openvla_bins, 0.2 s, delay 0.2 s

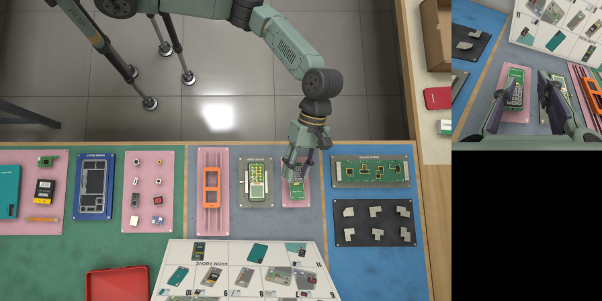R 194 62 706, -12 88 45, -96 2 -29, 41. Base. Camera 775, 0 -14 -99

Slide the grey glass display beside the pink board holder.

100 140 125 127 130 131 88 128 128 128
